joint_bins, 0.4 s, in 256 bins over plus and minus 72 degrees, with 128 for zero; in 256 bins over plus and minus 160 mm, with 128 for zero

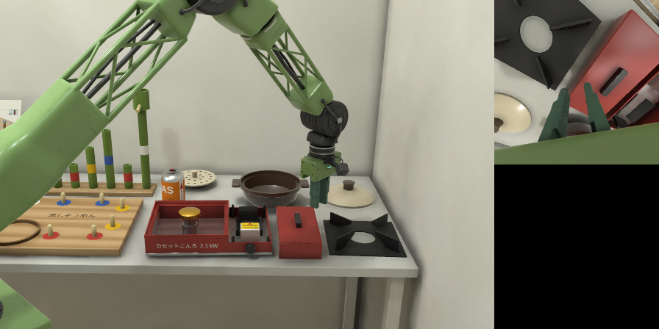R joints 13 45 94 0 41 78, 892 -199 78, -1 0 -100, -100 2 1, 26. Torso joints 562. Base. Camera -173 -912 668, 69 63 -35, 67 -74 1

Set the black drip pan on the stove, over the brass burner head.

132 138 111 128 136 131 64 128 128 128 128
